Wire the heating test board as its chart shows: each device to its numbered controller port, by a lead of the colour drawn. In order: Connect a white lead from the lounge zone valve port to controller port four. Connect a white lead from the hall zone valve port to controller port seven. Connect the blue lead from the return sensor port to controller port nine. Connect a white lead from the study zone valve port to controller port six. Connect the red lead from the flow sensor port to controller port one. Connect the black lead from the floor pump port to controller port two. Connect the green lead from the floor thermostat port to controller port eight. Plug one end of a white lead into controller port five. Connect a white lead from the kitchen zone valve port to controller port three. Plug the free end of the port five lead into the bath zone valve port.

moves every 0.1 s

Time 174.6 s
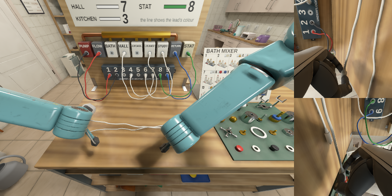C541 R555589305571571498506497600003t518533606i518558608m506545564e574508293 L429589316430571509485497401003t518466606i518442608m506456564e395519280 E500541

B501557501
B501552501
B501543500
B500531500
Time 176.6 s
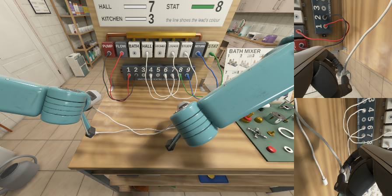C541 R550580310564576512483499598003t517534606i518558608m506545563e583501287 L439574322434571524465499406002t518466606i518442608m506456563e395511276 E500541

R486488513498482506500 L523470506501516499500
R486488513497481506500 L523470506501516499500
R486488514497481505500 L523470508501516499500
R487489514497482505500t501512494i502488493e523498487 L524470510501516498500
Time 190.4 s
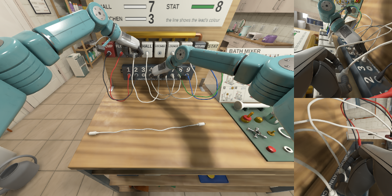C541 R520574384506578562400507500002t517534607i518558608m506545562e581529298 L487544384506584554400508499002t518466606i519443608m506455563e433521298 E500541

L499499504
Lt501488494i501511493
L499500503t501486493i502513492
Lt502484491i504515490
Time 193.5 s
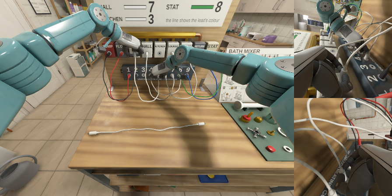C541 R520574385506578562400507500002t517534606i518558608m506545562e580530299 L488543386506581558400508500001t521464605i518442608m506455563e432521298 E500541

L493496507
L492495507
L492495507t500481488i505520486
hold
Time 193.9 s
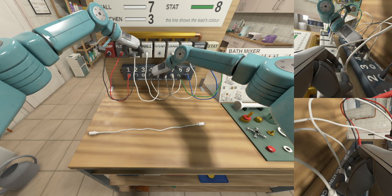C541 R520574385505578562400507500002t517534606i518558608m506545562e580530299 L487543386507581558400508501001t521464605i518442608m506455563e433521298 E500541

hold
hold
hold
hold
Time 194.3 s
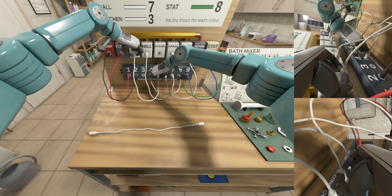C541 R520574385506578562400507500002t517534606i518558608m506545562e580530299 L487542386506581558400508501001t521464605i518442608m506455563e433521298 E500541

hold
hold
hold
R502501507 L492497507
R502501508 L490497509
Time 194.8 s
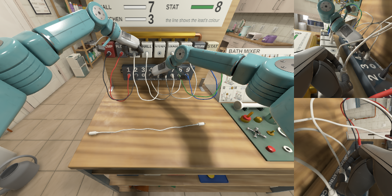C541 R520574385505578562400507500002t517534606i518558608m506545562e580530299 L487542386507581558400508501001t521464605i518442608m506455563e433521298 E500541

R502501510 L490498512
R502501511 L490499514
R501501510 L490499513
hold
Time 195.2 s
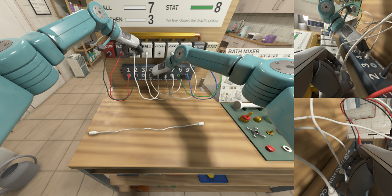C541 R520575386505578562400507499002t517534606i518558608m506545562e578531300 L487542388507581558400508501000t523463604i518441608m506455563e437521299 E500541

Rt504521487
R502501509
hold
hold
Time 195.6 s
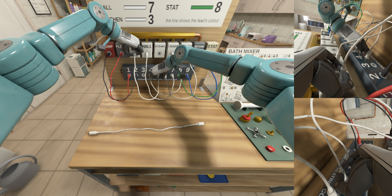C541 R520574386505578562400507499002t519534606i518558608m506545562e578531300 L487542388507581558400508501000t524463604i518441608m506455563e437521299 E500541

hold
hold
R502501506t501518490i504483489 L491500509t499486492i504518489
R502501505t500507497i501493497 L493500507500498500500t499494497i502507496
R501501504t500499500i500501500 L494500506500499500500t500501500i500500501
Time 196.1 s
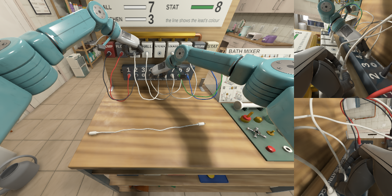C541 R520574386505578562400507500003t519534606i518558608m506545562e579531299 L487542387507581558400507501000t525463604i519440608m506455563e436521299 E500541

R501501503 L496500504i500499500
R501501501t500498500i500502500 L500501501t499502501i499499500
R500501498t500497500i500503500 L502501498500500500500t500503500i500499499
R500501498499499500500 L502500497502500500500t499505501i499496499m500500501
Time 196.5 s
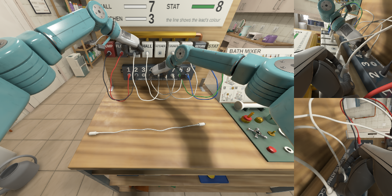C541 R520574385506578563400507500005t519532606i518559608m506545562e580530298 L487542387507581559400508501005t524466605i518438609m506455563e435521298 E500541

L502500495505500500500t496506502m500501505
Rt500498501i499502501 L501499494507499500500t494506501m500502507
Ri499502501 L501500493507499500500t495497501i501504499m500502510e475497494
R500501500t500498501 L501500494505499499500i501506499e481496494
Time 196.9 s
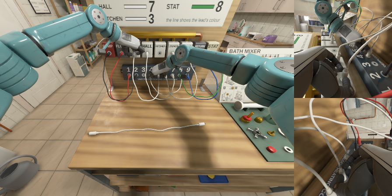C541 R520574385505578562400507499007t518531606i518561608m506545562e580530298 L488542385506575566400507500008t518470606i518437608m506457571e426521296 E500541

L501500496503500499500t499496501i501505500
Rt501498500i500502500 L501500499502500500500t499497500i500505500
Rt501498500 Lt500503499i501505500
Lt500503499i501505500
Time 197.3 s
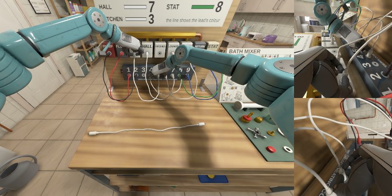C541 R520574385505578562400507499007t518531606i518561608m506545562e580530298 L488542384506573568400508500003t518468607i519443608m506457574e423520296 E500541

Lt500500499i500501499
Rt501498501 Lt500495499i500503498m500500499
Lt501492497i501505496m500500497
Lt501496498i501503498
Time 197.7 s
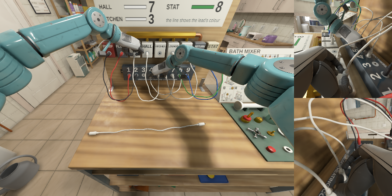C541 R520574385505578562400507499008t519530606i518561608m506545562e580530298 L488542384506573568400508500002t518467606i519443608m506457572e423520296 E500541

Rt501498501i499502501 Lt500498498i500503498m500500497
Li500503498m500500497
Lm500500497
Lm500500497
L500499500t500495498i501506497m500500497
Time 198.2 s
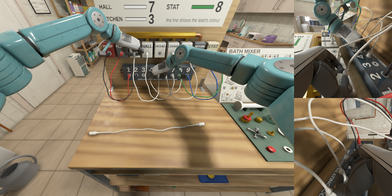C541 R520574385505578562400507499008t519530607i518561608m506545562e580530298 L488542384506573568400508500002t518467606i518443607m506457568e423520296 E500541

L499498501t501492496i502509495m500500497
L498498502t501491496m500500497
Ri500501501 L498500505t500489494i502512494m500499498
L498501506t500487493i502514492m500499498
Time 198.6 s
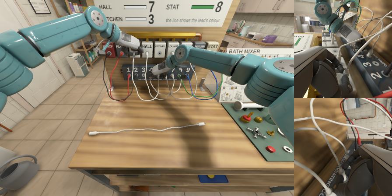C541 R520574385505578562400507499009t519530607i518562609m506545562e580530299 L487541385506573568400508500002t518467606i518443608m506456564e424520296 E500541

Rt501499500 L498502505t501485492i503516491
R500501501 Lt501483490i504517489m500499499
Lt501481488i503519487m500499499
Ri500500499 Lt502479486i504519486
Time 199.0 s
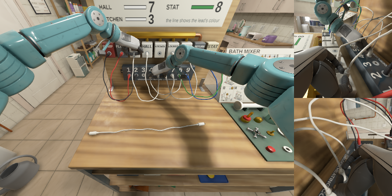C541 R520574385505578562400507499009t519530607i518562609m506545562e580530299 L487541385506573568400508500002t518467607i519444608m506455563e424520296 E500541

hold
Ri500499500
hold
R500501501500500500500t501500499 L499501504
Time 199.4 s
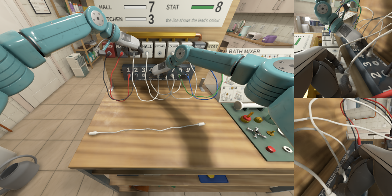C541 R520574385505578562400507499008t519530607i518561609m506545562e580530299 L487541385506573568400508500002t518466607i519443608m506455563e424520296 E500541

L499499504
Ri500500499
hold
hold
Rt500501500
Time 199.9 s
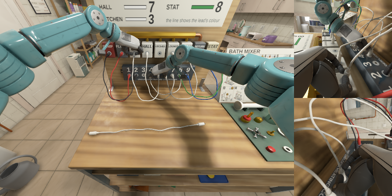C541 R520574385506578562400508499008t519530606i518561608m506545562e580530299 L487541385506573568400508500002t519466607i519444608m506455563e424520296 E500541

L498499505
L498498507
L498499509
Rt500500501 L498501511
